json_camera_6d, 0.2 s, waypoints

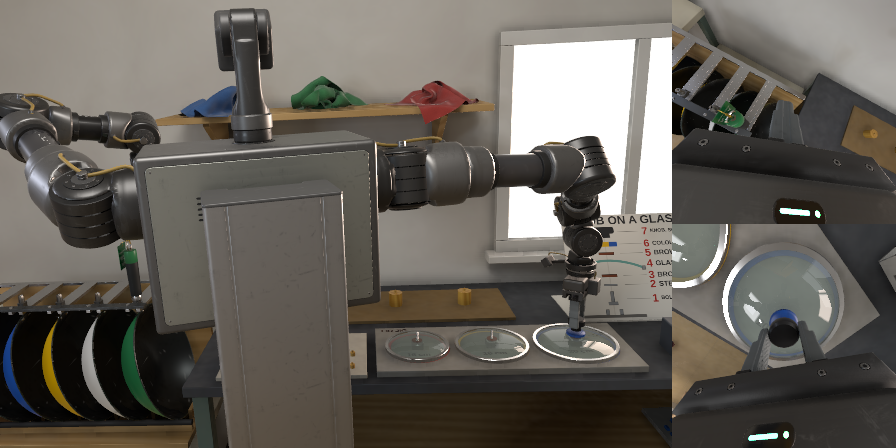R 592 235 1385, 5 96 26, 61 -23 76, 39. L -457 -28 1463, -14 52 84, 97 -11 23, 0. Base. Camera 1497, -5 -96 -26
{"right": {"position": [0.592, 0.235, 1.385], "rotation": [-0.793, -0.120, 0.598, 0.608, -0.234, 0.759], "gripper": 0.039}, "left": {"position": [-0.457, -0.028, 1.463], "rotation": [-0.209, -0.849, 0.486, 0.967, -0.106, 0.230], "gripper": 0.000}, "base": [0.000, 0.000, 0.000]}

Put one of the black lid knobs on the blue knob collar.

{"right": {"position": [0.592, 0.236, 1.386], "rotation": [-0.685, -0.156, 0.712, 0.727, -0.212, 0.653], "gripper": 0.029}, "left": {"position": [-0.457, -0.028, 1.463], "rotation": [-0.209, -0.849, 0.486, 0.967, -0.107, 0.230], "gripper": 0.000}, "base": [0.000, 0.000, 0.000]}
